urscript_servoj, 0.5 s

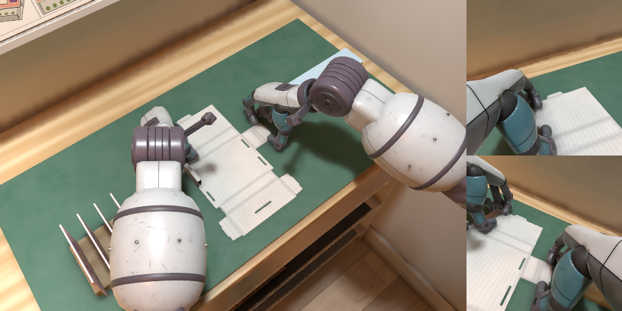R joints 28 21 -16 99 22 -68 24, 706 -189 811, 2 21 -98, 100 -2 1, 25, tips 25 28 136, 25 90 138, 9 55 79. L joints 47 13 -38 80 20 -58 43, 803 -25 810, 3 -34 -94, -100 -2 -2, 23, tips 25 -28 133, 25 -89 135, 9 -54 93. Torso joints 537. Base. Camera 301 190 1579, 44 -31 -84, -61 -79 -2
servoj([0.4945, 0.3751, -0.2708, 1.7359, 0.3899, -1.1844, 0.4137]) # right
rq_move(202) # right
set_thumb([0.025, 0.028, 0.136]) # right
set_index([0.025, 0.090, 0.138]) # right
set_middle([0.009, 0.055, 0.079]) # right
servoj([0.8135, 0.2286, -0.6624, 1.3937, 0.3567, -1.0082, 0.7587]) # left
rq_move(206) # left
set_thumb([0.025, -0.028, 0.133]) # left
set_index([0.025, -0.089, 0.135]) # left
set_middle([0.009, -0.054, 0.093]) # left
set_torso([0.537])
set_base([0.000, 0.000, 0.0000])

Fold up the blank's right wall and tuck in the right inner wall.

servoj([0.4945, 0.3751, -0.2696, 1.7421, 0.3841, -1.1771, 0.4131]) # right
rq_move(232) # right
set_thumb([0.024, 0.034, 0.132]) # right
set_index([0.025, 0.083, 0.133]) # right
set_middle([0.009, 0.056, 0.079]) # right
servoj([0.8053, 0.2268, -0.6657, 1.3876, 0.3387, -0.9827, 0.7604]) # left
rq_move(196) # left
set_thumb([0.020, -0.024, 0.136]) # left
set_index([0.024, -0.089, 0.135]) # left
set_middle([0.009, -0.055, 0.092]) # left
set_torso([0.536])
